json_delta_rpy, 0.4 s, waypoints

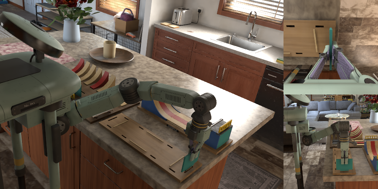R 470 -568 93, 0 0 -100, -10 -100 0, 5. Base. Camera -447 -928 837, 73 51 -46, 62 -78 10

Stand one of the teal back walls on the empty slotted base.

{"arm": {"position": {"x": -0.6, "y": 1.1, "z": -7.0}, "grip": 0.00}}
